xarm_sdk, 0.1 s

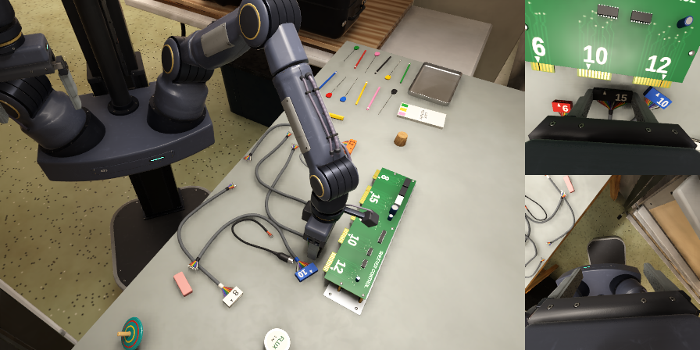R 307 -94 334, 0 0 -100, 0 -100 0, 110. L 548 375 13, 0 0 -100, 68 -73 0, 67. Camera 911 113 739, -62 21 -76, 32 95 0
right.set_servo_cartesian([307.3, -94.4, 334.1, 180.0, 0.2, -0.1])
right.set_gripper_position(850)
left.set_servo_cartesian([548.0, 374.8, 12.9, -179.8, 0.1, 42.9])
left.set_gripper_position(518)

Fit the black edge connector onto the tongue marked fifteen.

right.set_servo_cartesian([307.2, -94.5, 334.2, 180.0, 0.2, -0.1])
left.set_servo_cartesian([541.2, 373.8, 18.8, -179.8, 0.2, 44.4])
left.set_gripper_position(441)
